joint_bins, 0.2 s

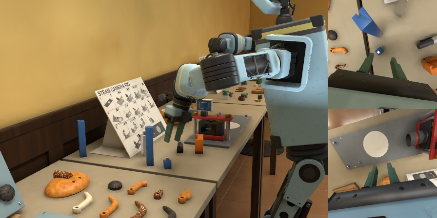R joints 107 54 -91 125 94 -91 -109, 367 -220 1059, 0 1 -100, -1 100 1, 27. L joints 106 73 -110 130 64 -75 42, 377 347 960, 23 11 -97, -32 -93 -18, 48. Torso joints 498. Base. Camera -127 1586 1376, 39 -89 -22, -92 -39 -2

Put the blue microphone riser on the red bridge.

128 128 128 128 128 128 128 63 121 129 132 127 119 128 181 111 128 128 128 128
